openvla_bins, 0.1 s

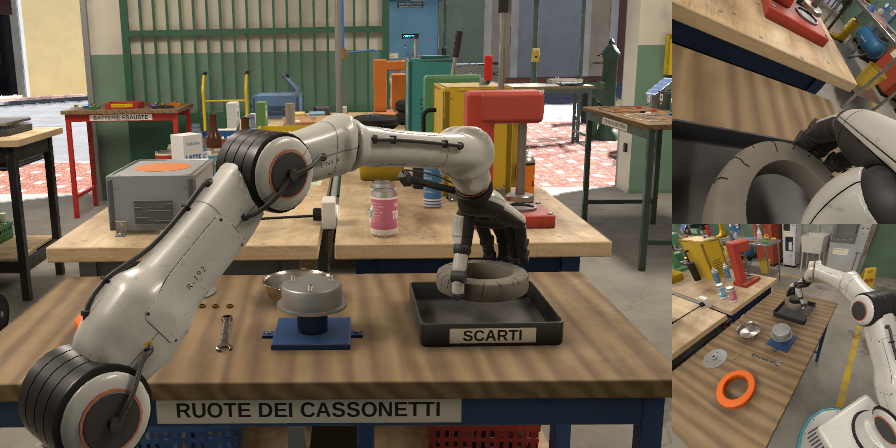R 263 104 1473, 1 97 23, 53 -20 83, 136, tips 21 -22 171, 31 160 169, 6 161 172, -17 157 169, -40 151 143. Base. Camera 523, -2 -97 -22

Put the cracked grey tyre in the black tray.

128 132 128 128 128 128 255 128 128 128 128 128 128 128 128 128 128 128 128 128 128 128 128 128 128
